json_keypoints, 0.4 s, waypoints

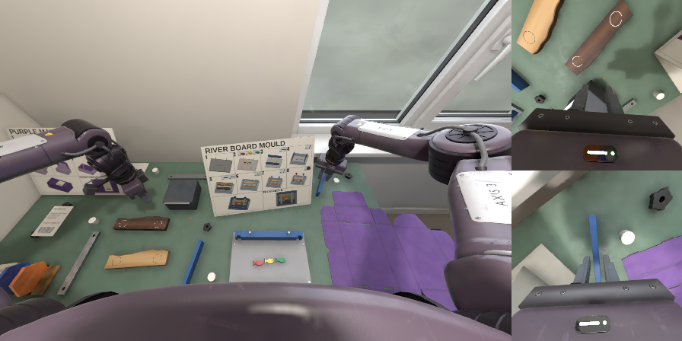R 586 -312 52, 0 0 -100, -40 -91 0, 24. L 442 407 134, 0 0 -100, 77 64 0, 32. Base. Head 0 52. Camera 131 1 690, 61 0 -79, 0 -100 0
{"right": {"points": [586.0, -311.6, 171.9, 594.8, -291.8, 51.9, 577.3, -331.6, 51.9]}, "left": {"points": [442.6, 407.3, 253.8, 462.2, 423.5, 133.7, 422.5, 390.4, 133.9]}, "base": [0.0, 0.0, 0.000], "head": [0.001, 0.909]}

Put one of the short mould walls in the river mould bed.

{"right": {"points": [586.3, -311.4, 149.9, 595.2, -291.6, 29.9, 577.6, -331.4, 29.9]}, "left": {"points": [442.8, 407.5, 253.6, 462.4, 423.8, 133.5, 422.7, 390.7, 133.6]}, "base": [-0.1, 0.0, 0.000]}
